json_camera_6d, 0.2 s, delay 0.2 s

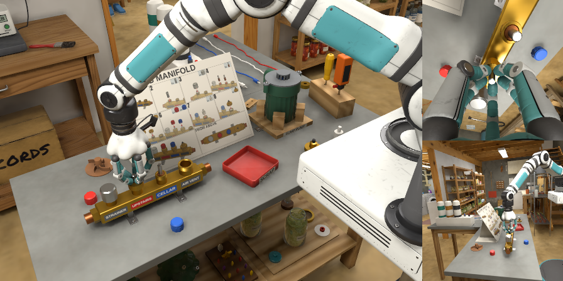R -202 93 1003, 4 81 59, 2 59 -81, 18, tips 0 -17 146, 16 -6 146, 10 13 146, -10 14 146, -16 -5 146. Base. Camera 783, -4 -81 -59
{"arm": {"position": [-0.202, 0.093, 1.003], "rotation": [0.999, -0.047, -0.004, 0.024, 0.586, -0.810], "gripper": 0.018, "thumb": [0.000, -0.017, 0.146], "index": [0.016, -0.006, 0.146], "middle": [0.010, 0.013, 0.146], "ring": [-0.010, 0.014, 0.146], "little": [-0.016, -0.005, 0.146]}, "base": [0.000, 0.000, 0.000]}

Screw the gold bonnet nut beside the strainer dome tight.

{"arm": {"position": [-0.203, 0.093, 1.004], "rotation": [0.640, -0.474, 0.604, 0.767, 0.350, -0.538], "gripper": 0.018, "thumb": [0.000, -0.017, 0.146], "index": [0.016, -0.006, 0.146], "middle": [0.010, 0.014, 0.147], "ring": [-0.010, 0.014, 0.146], "little": [-0.016, -0.005, 0.146]}, "base": [0.000, 0.000, 0.000]}
